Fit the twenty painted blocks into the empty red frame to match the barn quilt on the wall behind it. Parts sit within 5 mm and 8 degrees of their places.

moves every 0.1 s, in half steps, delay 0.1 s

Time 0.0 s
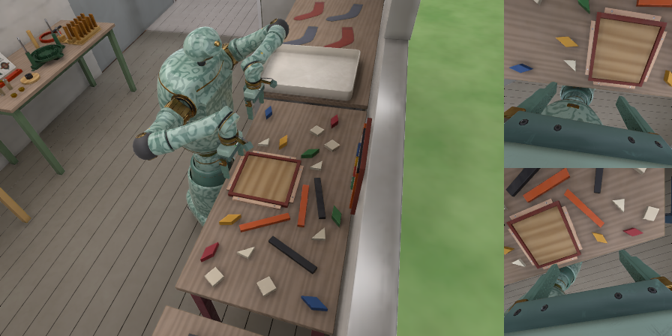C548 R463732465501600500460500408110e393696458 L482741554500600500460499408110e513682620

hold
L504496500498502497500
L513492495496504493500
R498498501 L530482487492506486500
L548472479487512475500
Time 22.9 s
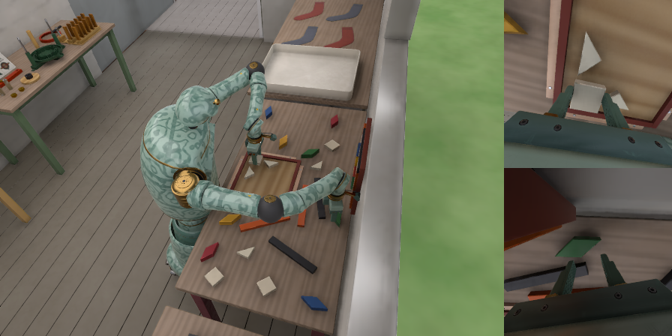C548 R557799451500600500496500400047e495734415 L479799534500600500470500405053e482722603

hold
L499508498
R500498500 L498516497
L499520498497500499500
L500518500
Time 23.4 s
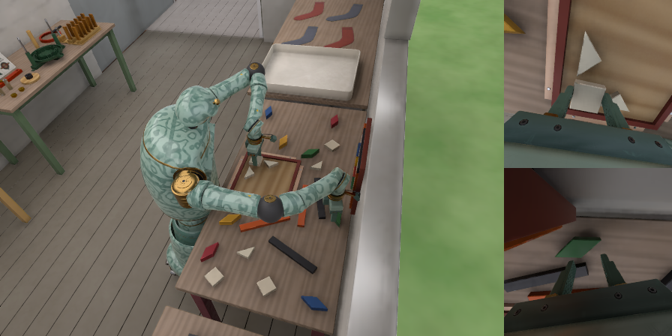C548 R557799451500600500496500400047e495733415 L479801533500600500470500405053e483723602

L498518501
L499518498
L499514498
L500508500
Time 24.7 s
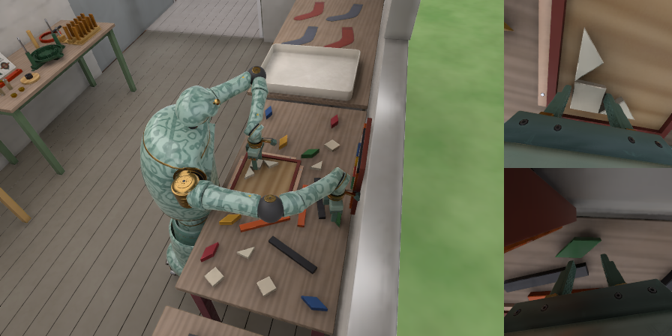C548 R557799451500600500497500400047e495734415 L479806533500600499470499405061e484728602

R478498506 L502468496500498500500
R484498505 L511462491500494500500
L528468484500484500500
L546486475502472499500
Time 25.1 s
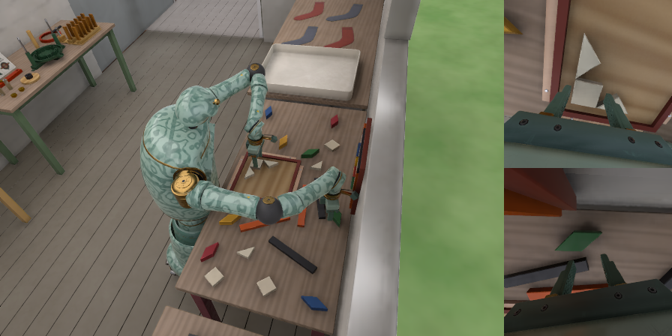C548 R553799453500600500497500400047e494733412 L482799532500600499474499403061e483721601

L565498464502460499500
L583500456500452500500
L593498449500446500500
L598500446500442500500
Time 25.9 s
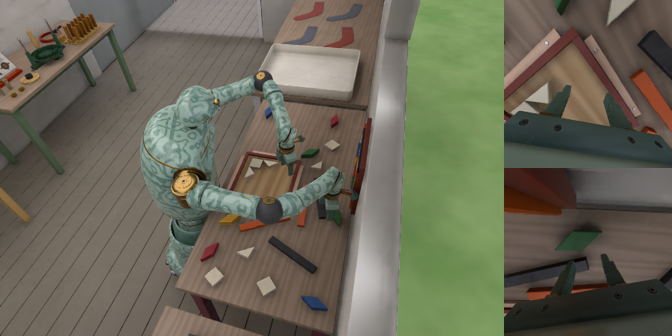C548 R553799452500600500497500400047e494733412 L517798513500600500545500410061e492720577

L578498459499454498500
L561498466501462497500
L546500475501472497500
L531504482499482498500
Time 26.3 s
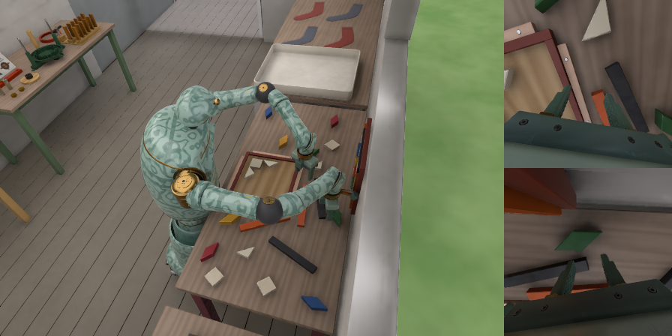C548 R553799452500600500497500400047e494733412 L535798502499600500575501434061e494725558

L517506490499490498500
L510504497501494497500
L503502498
hold
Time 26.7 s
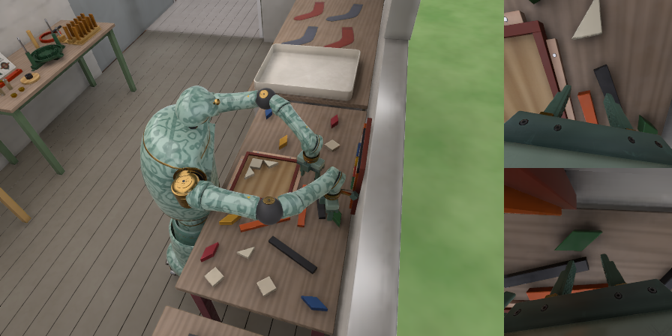C548 R553799452500600500497500400047e494733412 L539799500500600500579500439061e494727555

hold
hold
B499501497
B497505488
L498498501 B494511476
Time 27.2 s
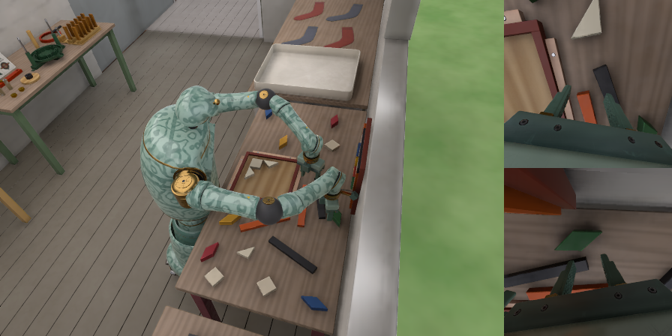C548 R553799452500600500496500400047e493733412 L539799500500600500579500439061e494727555

B491516464
B489521453
B487525443
B485529435
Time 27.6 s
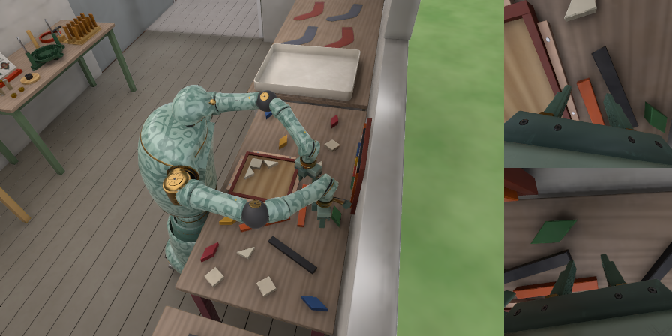C548 R541799440500600500484500401047e474733407 L533799489500600500571500430061e496727548

B484531429
B484533426
B483534425
B483533426
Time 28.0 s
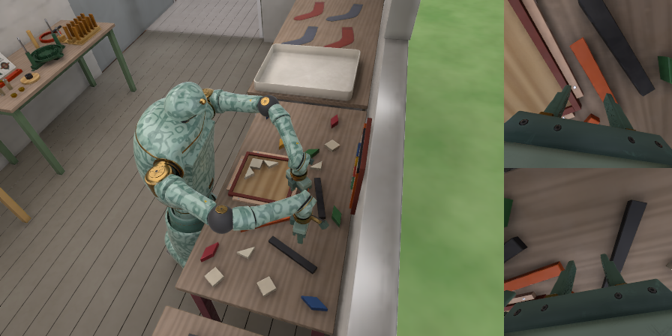C548 R520799425500600500465500406047e451733406 L522799475500600500556500417061e497727541

B484531429
B485529435
B487526442
B489521452
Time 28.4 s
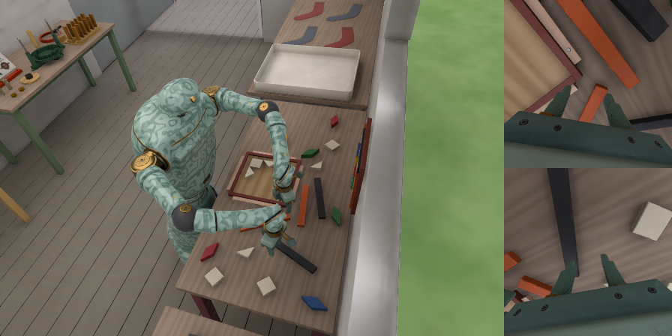C548 R494799414500600500446500416047e422733410 L506799462500600500537500407061e496727532

B491516463
B494511474
B497506487
hold
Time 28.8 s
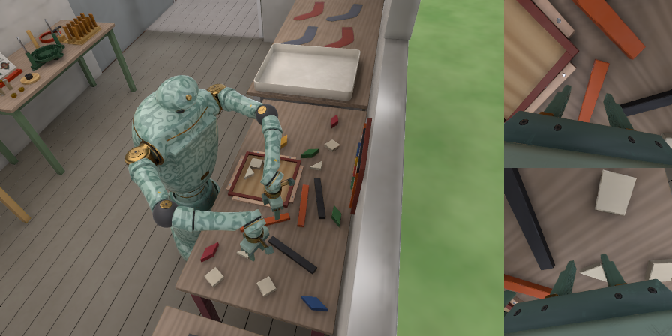C548 R479799410500600500436500423047e407733414 L496799456500600500526500403061e495727527

hold
hold
hold
hold
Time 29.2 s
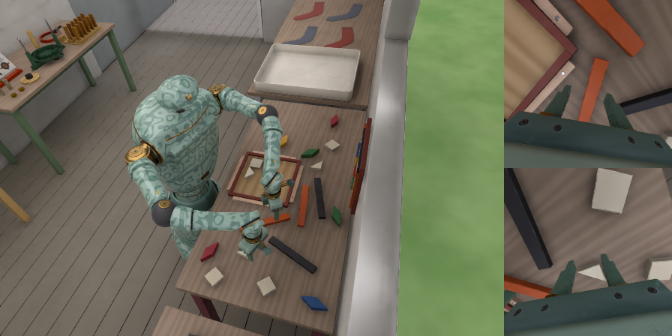C548 R478799410500600500436500423047e407733415 L496799456500600500525500403061e495727526

L499500498
L495504491
L494508485498502501500
L494514485
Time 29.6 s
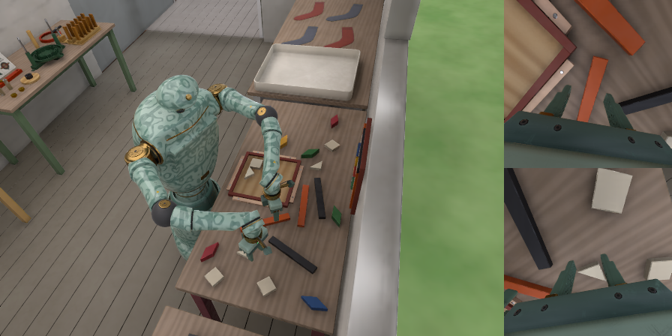C548 R478799410500600500436500423047e407733415 L495801454500600500525500403061e494728525

L497520490498502501500
L497526495
L497528499
L498524501
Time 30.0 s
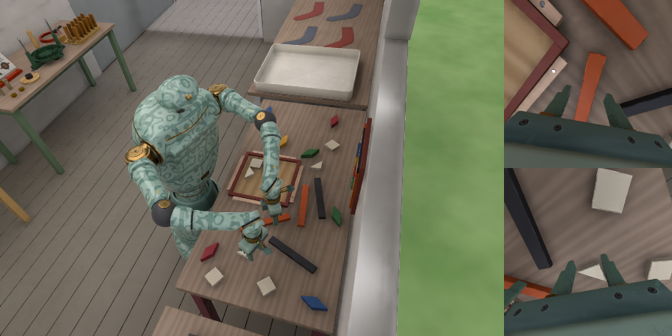C548 R478799410500600500436500423047e407733415 L495806453499600499524499403061e493732523

L498514501
L500504500
hold
hold
L499500503500500500460
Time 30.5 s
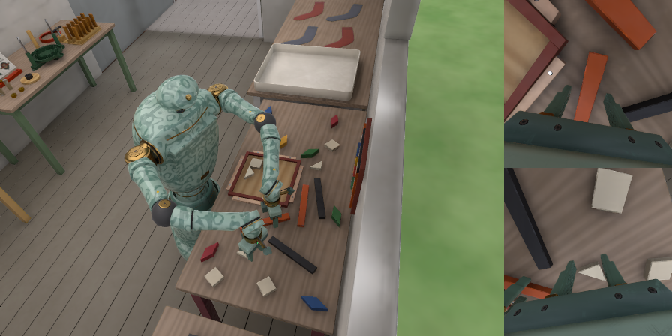C548 R478799410500600500436500423047e407733415 L495808453499600499524499403061e493734523

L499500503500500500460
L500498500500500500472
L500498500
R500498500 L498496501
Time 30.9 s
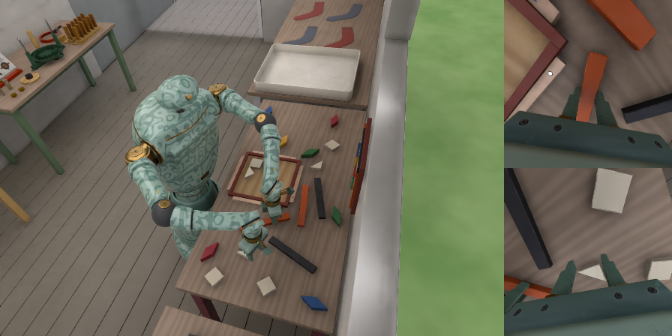C548 R478799410500600500436500423047e407733415 L495808453499600499524499403028e493734523

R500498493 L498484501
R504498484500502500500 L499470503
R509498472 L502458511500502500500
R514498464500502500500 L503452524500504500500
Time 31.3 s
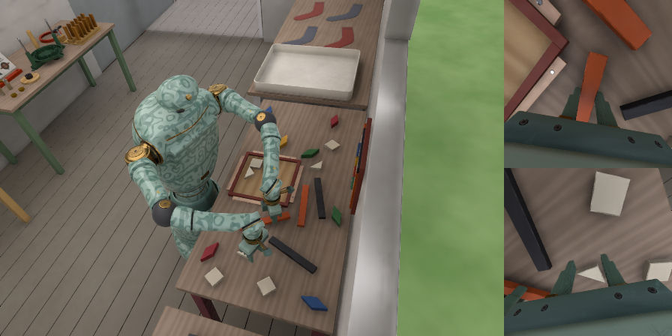C548 R479799408500600500435500424047e407733415 L495805453500600499524499403028e493732524

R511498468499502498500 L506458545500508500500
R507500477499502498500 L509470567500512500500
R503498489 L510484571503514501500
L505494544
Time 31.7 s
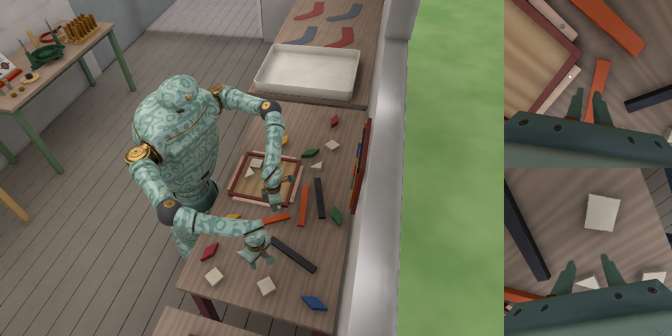C548 R481799401500600500434500425047e411735417 L497797462500600498518498402019e500724533

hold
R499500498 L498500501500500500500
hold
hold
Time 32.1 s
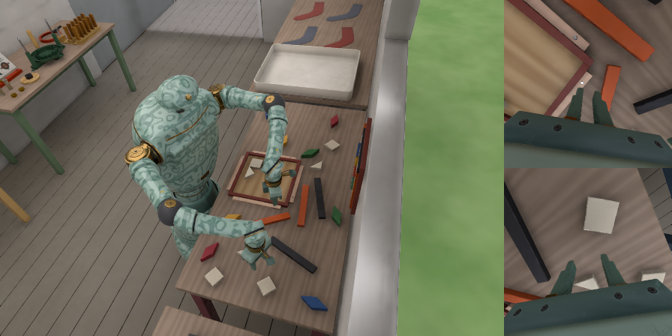C548 R481799400500600500434500425047e411735417 L497796467500600499514499401019e503722538

L497502490500498500528
L495506475500494500500
L493510457500490500500
L492512447502490499500
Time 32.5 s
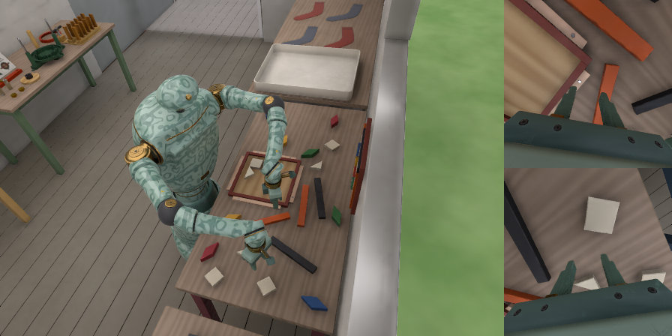C548 R481799401500600500434500425047e411735417 L497797465500600499517499401047e502723535

L491510454502490499500
L493506469
L498504485499496498500
L500500493
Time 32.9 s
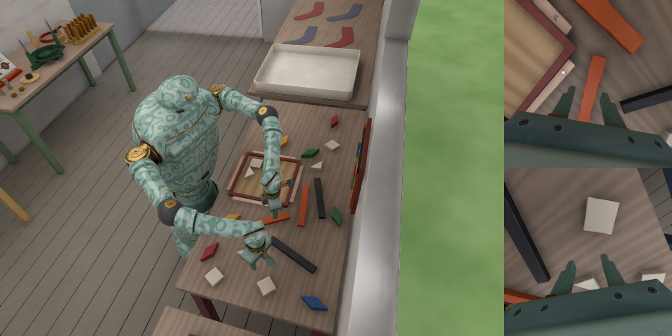C548 R481799400500600500434500425047e411735417 L495799455500600501523501403047e495728526

L498500497
hold
hold
hold
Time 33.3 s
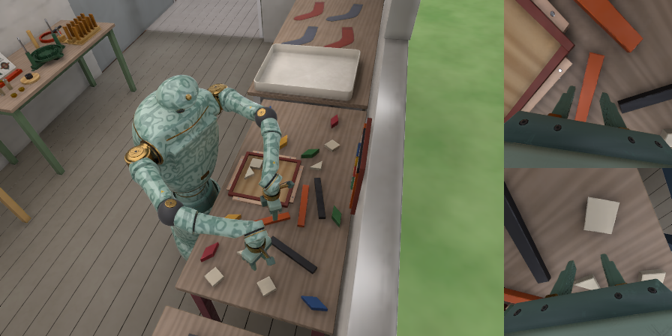C548 R481799400500600500434500425047e411735417 L495799454500600500524500403047e494728525

L499512498498500501500
L498526497
L497534499
L497532499
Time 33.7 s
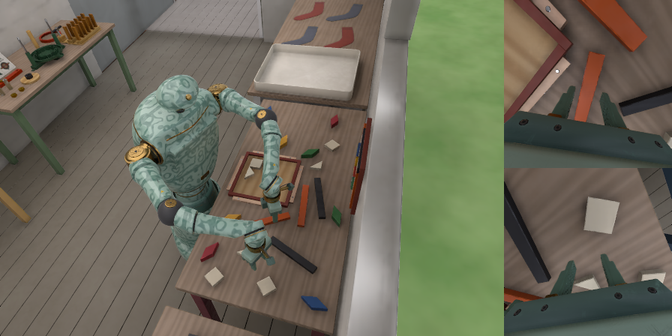C548 R481799400500600500434500425047e411735417 L495804454500600500524500403047e494732524

L498522501
L498514501
hold
hold
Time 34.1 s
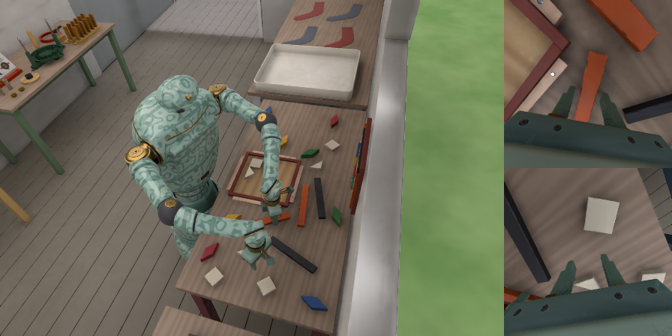C548 R481799400500600500434500425047e411735417 L495808454500600500524500403047e493734524

hold
L500498500498500501472
hold
hold
hold
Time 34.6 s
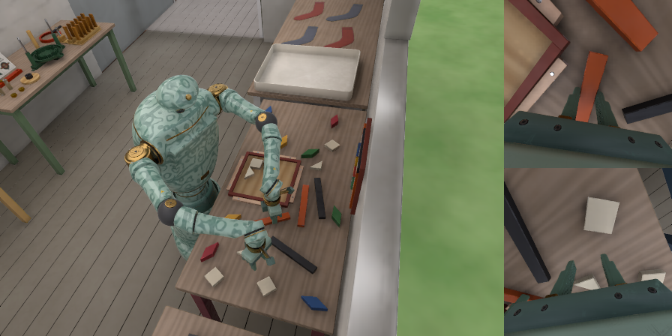C548 R481799400500600500434500425047e411735417 L495808454499600499524499403028e494734524

R503498505 L499492503
R507498512 L499480503
R518498527 L501464506
R531498544 L502452515500502500500
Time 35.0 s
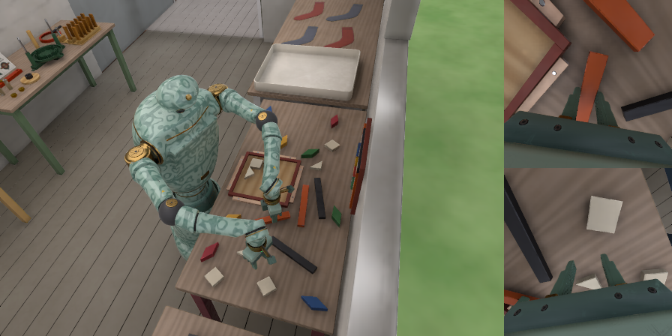C548 R483799403500600500434500425047e413735418 L495804454499600499524499403028e495731525

R542498559 L504452535500506500500
R551498570 L508462556500510500500
R551498567 L511476577501514502500
R544498558 L515490596503518501500e547470584
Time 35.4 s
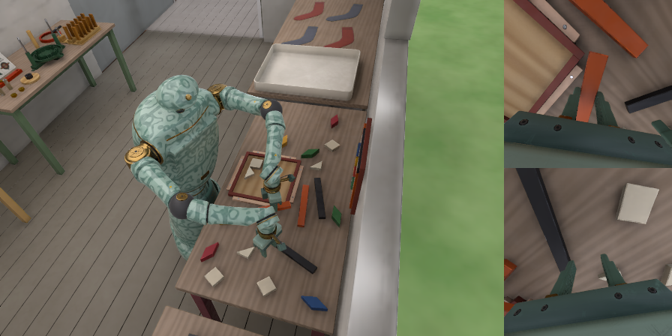C548 R494799417500600500434500425047e422736426 L497796465500600498517498401028e502723537

R530500543 L516498609503522501500e547476595
R519498528 L515498616503524501500e544484606
R512498516 L516500621501522502500e537490610
R506498510 L517500623501522502500e530498613
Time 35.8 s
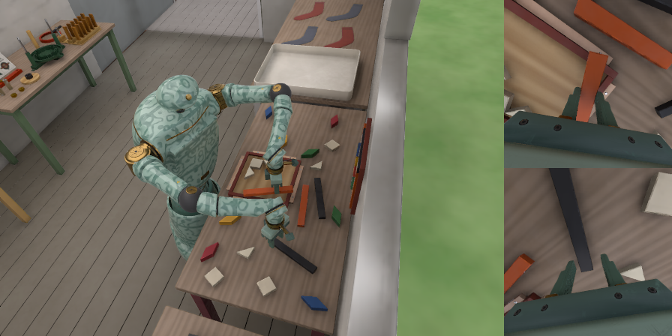C548 R499799423500600500434500425047e427736431 L501796487500600499502499400028e510720553

L519500622503522501500
R500498500 L518500620503524501500
L515500616503522501500
L515500607503520501500
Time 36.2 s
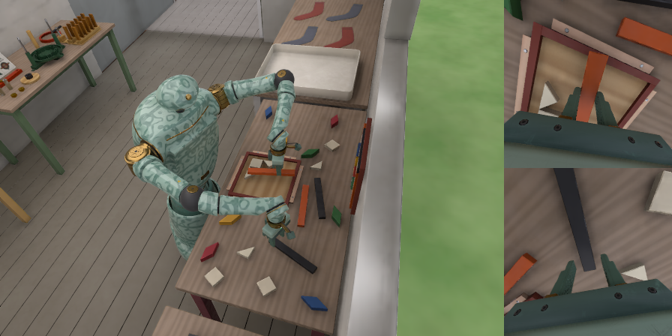C548 R499799424500600500434500425047e427736432 L506796516500600499483499401028e515721585

L513504592503518501500
L512512574503514501500
L508514556500510500500
L504510537500508500500
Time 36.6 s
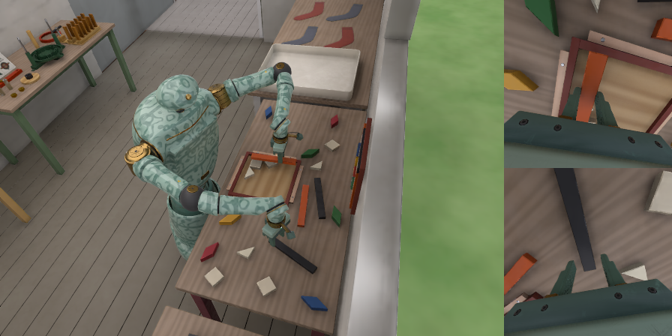C548 R499799424500600500434500425047e427736432 L509798532500600499473499404028e513725603

L502506522
L502504511
L501500506
hold
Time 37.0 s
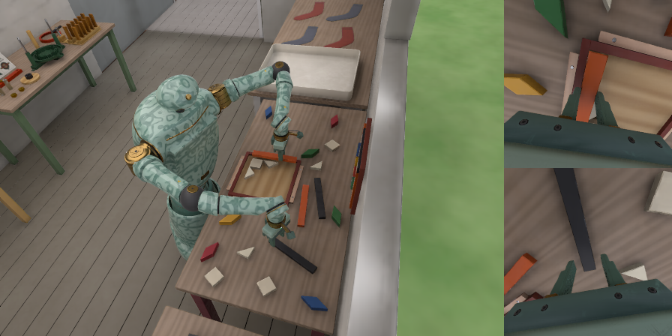C548 R499799424500600500434500425047e427736432 L509799535500600500471499404028e512726606

L498498501500502500500
hold
hold
R502514503 L499508498
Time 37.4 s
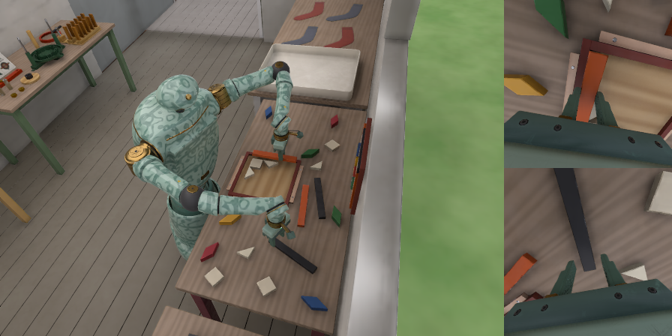C548 R499799424500600500434500425047e427736432 L509799535500600500470500405028e512726606

R503528505 L501516497
R502534503 L501518497
R499532503502500499500 L499516498
R499522503 L498516501
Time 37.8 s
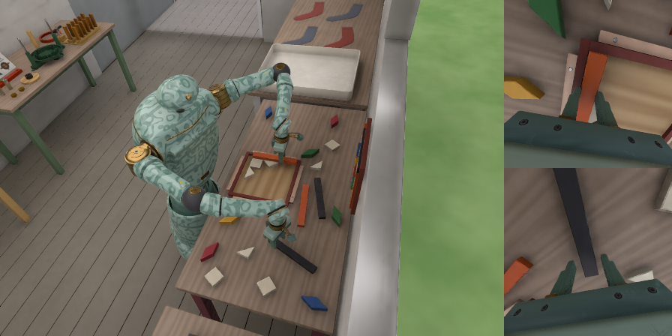C548 R500805425500600501434500425047e428739433 L509802535500600500470500405028e513727605

R498514501 L498516501
L498514501
L498508501
hold
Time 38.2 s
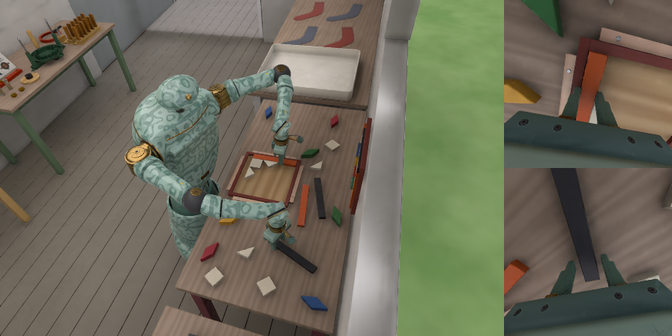C548 R500808425500600501434501425047e428742433 L509806535500600500470500405028e513729604

hold
hold
R500500500500500500472 L500500500499498498540
L500500500499498498540
L498500501500500500540
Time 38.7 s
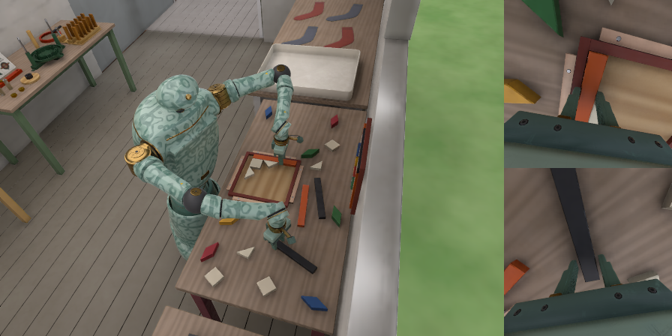C548 R500808425500600501434501425028e429742433 L509806535500600499471499404061e513729604

R498498501 L498500501500500500512
hold
hold
R500490500 L498490501
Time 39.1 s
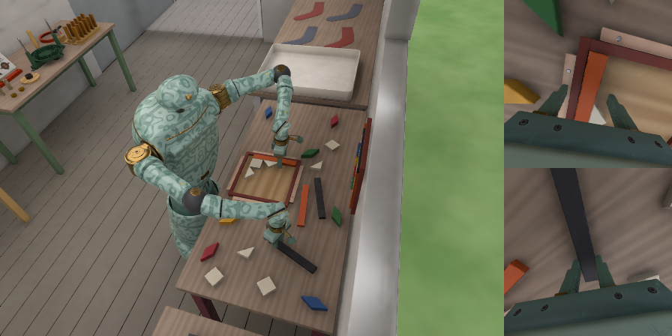C548 R500808425500600501434501425028e428742433 L509806535500600499471499404073e513729604

R500478500 L500478500
R496464505499496498500 L505468501500502500500
R492454514499492498500 L513464506500504500500
R485454530500482500500e484462481 L529470513500508500500
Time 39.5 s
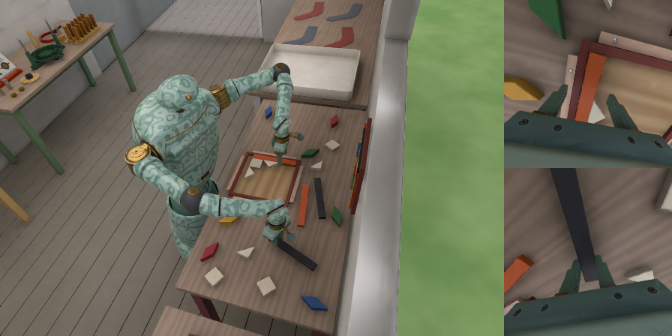C548 R499801426501600501436501423028e427738431 L511800535500600499469499405073e512727606

R475464548501468502500 L549486520500514500500
R464478568501454502500 L572496527500520500500
R456490587501442502500 L588500534500524500500
R450496597501434502500 L600500539500528500500
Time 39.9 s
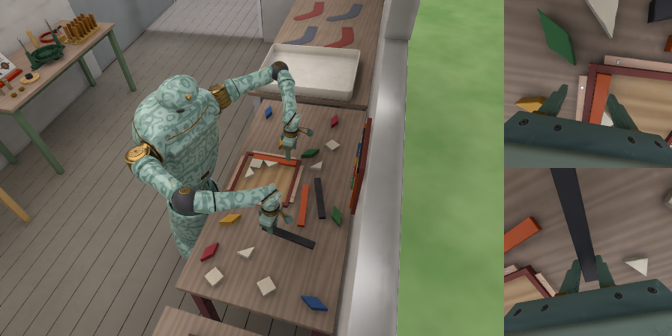C548 R494796438501600500459501409028e423732427 L523798540500600499458499409073e511728610

R449498602500430500500 L607500543502530499500
R447498606501428502500 L612500543502530499500
R445500607501428502500 L612500543501532497500
R447500606501428502500 L606500542501530497500e510504478
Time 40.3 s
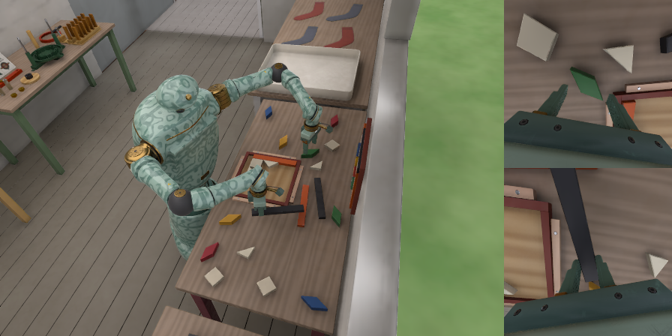C548 R482796460500600500511500401028e420731424 L547798549499600499439499421073e511731611

R447500606501428502500 L599500537501526497500
R447500606501428502500 L586498531501524497500
R448498608502428499500 L568498525501520497500
R449498602502430499500 L551500519501514497500
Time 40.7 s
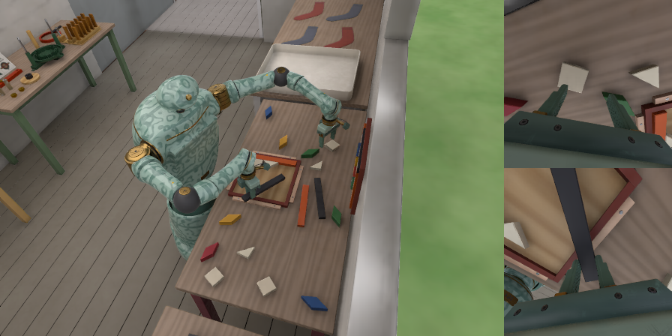C548 R471796483500600500561500421028e423732427 L567799556499600500424499435073e513733605

R451502594501436502500 L533504513501508497500
R458506583501446502500 L520506507502506499500
R467510566500456500500 L511504503
R475510548502468499500 L504500500
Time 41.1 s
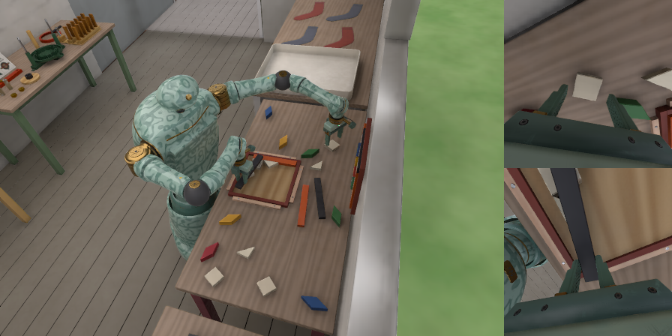C548 R461797504500600499591500459028e432735438 L574800559499600500420499440073e515735599

R482508532502478499500 L500498500499500498500
R489506521500486500500
R494504510500494500500
L500498500
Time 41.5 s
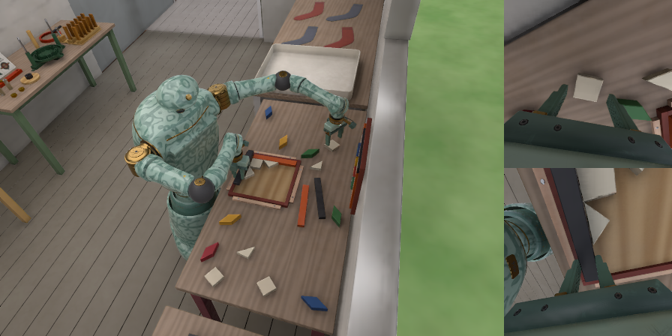C548 R458799508500600500595499470028e434737440 L574800559500600500420500440073e515735600

hold
hold
R499498503
hold
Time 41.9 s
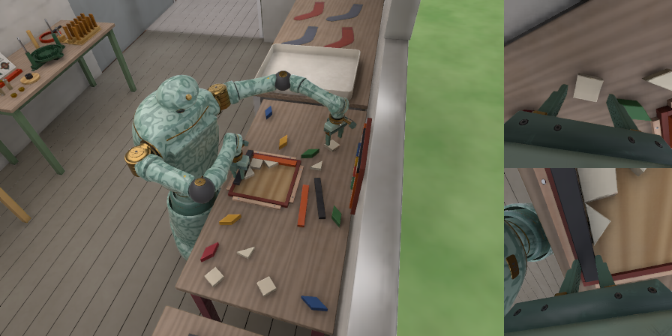C548 R458799509501600500595500470028e434737440 L574800559500600500420500440073e515735599

R501502502 L499506498
R501510502 L501520497
R500516504503498501500 L501530497499500498500
R499518503 L499532498
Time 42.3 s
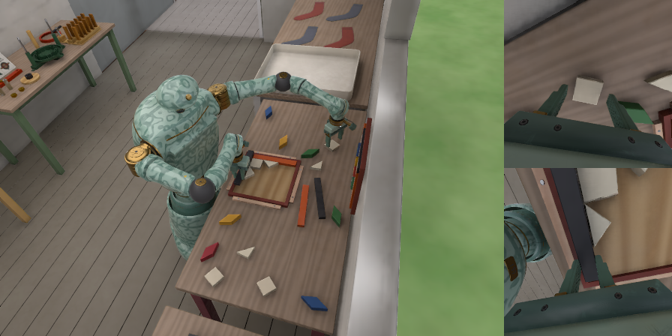C548 R459801509500600501595500470028e434739441 L575804558500600499420500440073e515737599

R498518501500500500500 L497526499
R498518501 L497518499
R498514501 L498510501
R500508500
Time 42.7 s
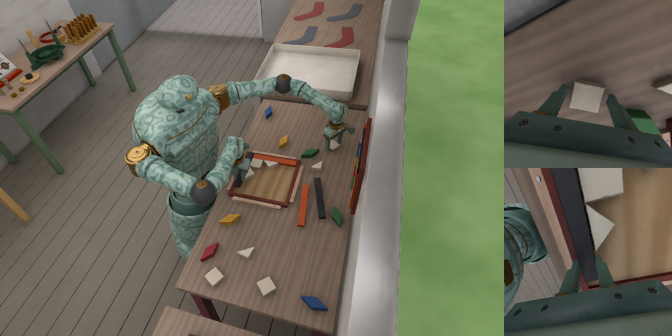C548 R459805509500600501595500470028e434742441 L574808558501600499420500440073e515739598

R500506500
R498502501
hold
hold
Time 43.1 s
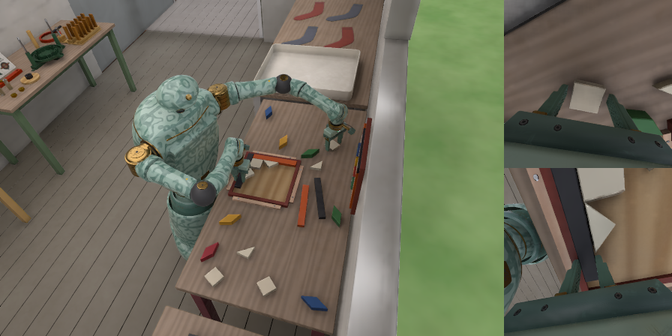C548 R459806509500600501595500470028e434742441 L574808558501600499420500440073e515739599

hold
R500500500500500500540 L500498500500500500475
R500500500500500500540
R497500499500500500533
R497498499
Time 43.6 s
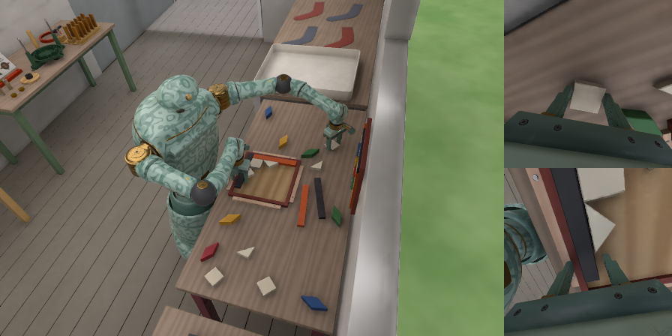C548 R459806509500600501595500470070e434742441 L575808558501600499420500440053e515739598

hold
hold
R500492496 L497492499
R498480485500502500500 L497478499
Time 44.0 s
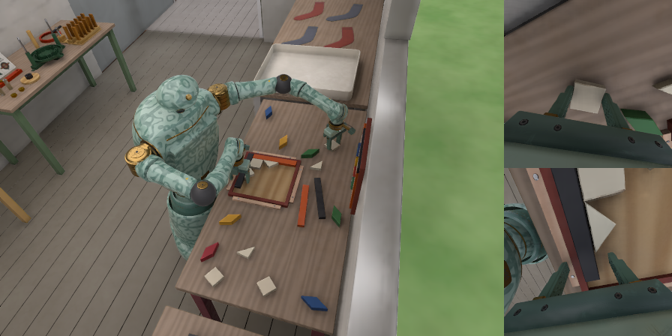C548 R459806509500600501595500470072e434742441 L575808558501600499420500440053e515739598

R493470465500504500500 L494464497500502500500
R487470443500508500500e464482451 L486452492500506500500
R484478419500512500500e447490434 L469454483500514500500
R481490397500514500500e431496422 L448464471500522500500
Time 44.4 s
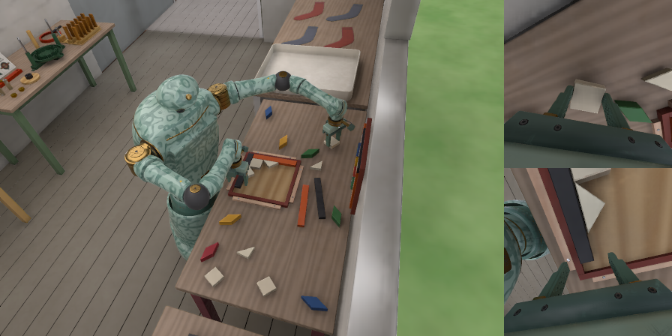C548 R457800497500600501594500465072e426738430 L571799556501600499417500444054e514734602

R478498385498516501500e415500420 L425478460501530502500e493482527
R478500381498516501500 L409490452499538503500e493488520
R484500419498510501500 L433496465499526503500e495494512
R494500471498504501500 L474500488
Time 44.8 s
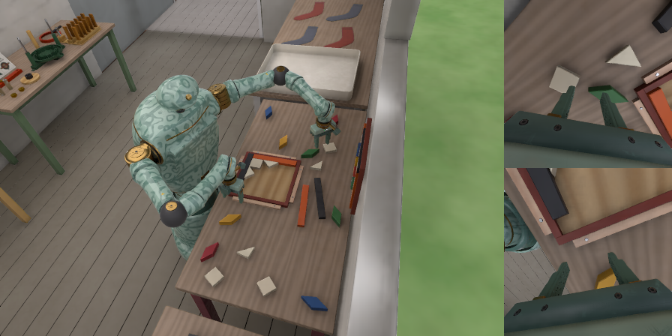C548 R453799475501600501589500455072e411738417 L556796548501600499407500463048e513732606

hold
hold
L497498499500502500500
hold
